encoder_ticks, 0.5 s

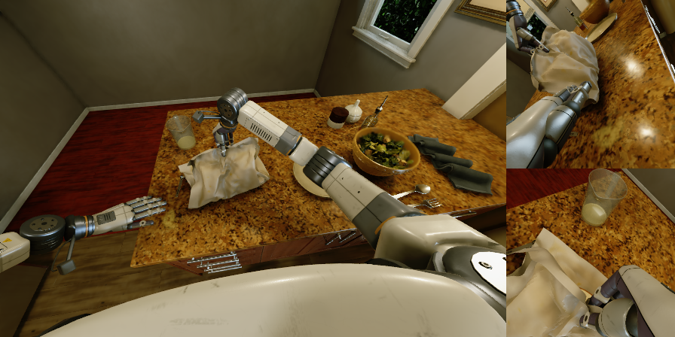R joints 59 7 -53 76 49 -89 32, 583 35 1105, -38 3 -93, 86 37 -34, 0, tips 14 42 126, 19 54 127, 3 49 126, -13 47 122, -28 49 109. L joints 5 88 -45 108 -36 28 80, 381 345 1002, 15 -16 -98, -41 89 -21, 30, tips 56 -104 74, 27 -144 97, 4 -154 102, -18 -145 97, -40 -123 85. Torso joints 894. Base. Head -9 53. Camera 123 -12 1597, 59 -9 -80, -16 -99 0
2715,2133,1445,2911,2606,1033,2417,0,14,42,126,19,54,127,3,49,126,-13,47,122,-28,49,109,2103,3049,1533,3278,1643,2367,2960,30,56,-104,74,27,-144,97,4,-154,102,-18,-145,97,-40,-123,85,894,0,0,2048,1945,2652

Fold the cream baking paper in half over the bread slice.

2727,2110,1441,2855,2601,1052,2399,0,17,64,118,19,38,120,4,42,123,-13,47,122,-28,49,109,2106,3049,1531,3280,1632,2365,2972,29,56,-104,74,27,-144,97,5,-153,102,-18,-146,97,-40,-123,85,894,0,0,2048,1943,2652
